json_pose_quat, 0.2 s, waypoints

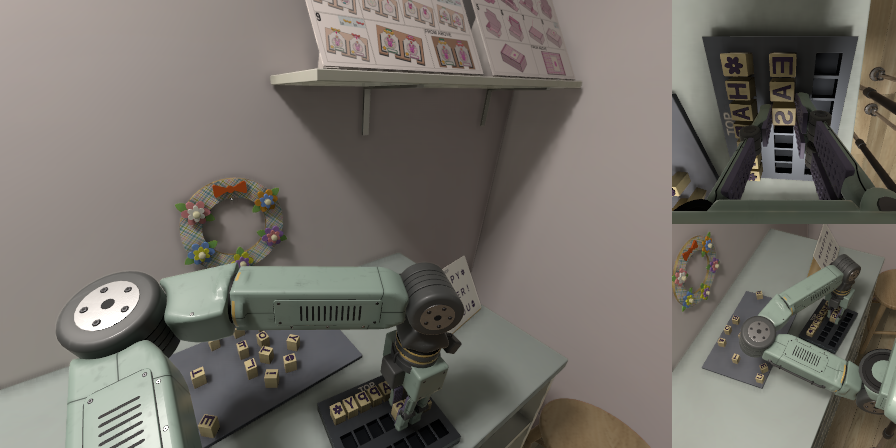R 441 -307 48, 7 -1 -100, -99 13 -7, 23. Base. Camera 235 -48 532, 78 -48 -41, -52 -85 0
{"arm": {"position": [0.441, -0.307, 0.048], "rotation": [0.023, -0.660, 0.750, -0.026], "gripper": 0.023}, "base": [0.000, 0.000, 0.000]}

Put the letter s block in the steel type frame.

{"arm": {"position": [0.443, -0.307, 0.042], "rotation": [0.003, -0.661, 0.751, -0.005], "gripper": 0.000}}
